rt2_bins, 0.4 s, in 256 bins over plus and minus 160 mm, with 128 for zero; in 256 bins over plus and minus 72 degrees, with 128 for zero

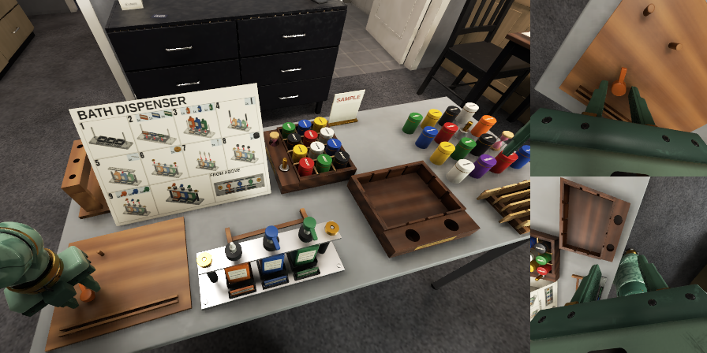R 416 -423 310, 1 0 -100, -71 -71 -1, 59. L 288 377 38, -1 0 -100, 71 -70 -1, 34. Base. Head 0 51. Camera 153 0 591, 63 0 -78, 0 -100 0

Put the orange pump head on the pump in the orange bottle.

0 128 128 128 128 128 128 118 128 127 121 128 128 128 176 128 128 128 128 128
